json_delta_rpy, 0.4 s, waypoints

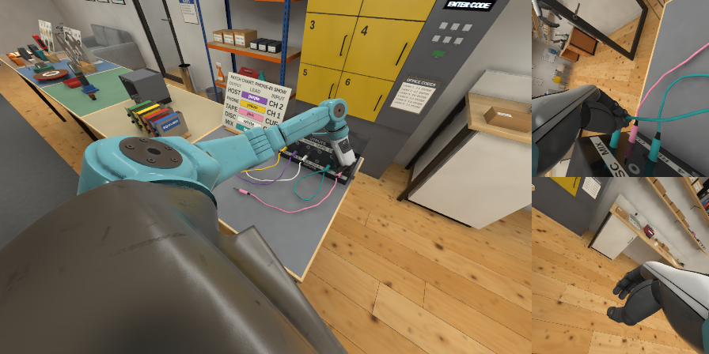R 426 -403 1124, 0 0 -100, 100 0 0, 24, tips 15 27 124, 23 66 125, 7 67 125. L 579 287 976, 31 11 -95, 12 98 15, 0, tips 17 -50 123, 26 -54 127, 6 -56 126. Base. Head 55 48. Camera 84 63 1449, 39 54 -74, 82 -58 0

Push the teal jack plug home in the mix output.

{"right": {"position": {"x": 1.8, "y": 0.7, "z": -0.5}, "rotation": {"roll": 0.0, "pitch": 0.1, "yaw": 0.0}, "grip": 0.26, "thumb": {"thumb_x": 0.0, "thumb_y": 0.1, "thumb_z": 0.0}, "index": {"index_x": 0.1, "index_y": 0.3, "index_z": -0.3}, "middle": {"middle_x": 0.0, "middle_y": -0.1, "middle_z": 0.0}}, "left": {"position": {"x": -0.9, "y": -1.1, "z": 3.2}, "rotation": {"roll": 0.0, "pitch": -1.0, "yaw": 0.5}, "thumb": {"thumb_x": 0.4, "thumb_y": -16.9, "thumb_z": -9.0}, "index": {"index_x": -5.6, "index_y": 15.6, "index_z": -6.5}, "middle": {"middle_x": -0.5, "middle_y": 12.2, "middle_z": -6.9}}, "base": {"forward": 0.1, "left": 0.1, "turn_left": 0.0}, "head": {"pan": -0.1, "tilt": 0.0}}
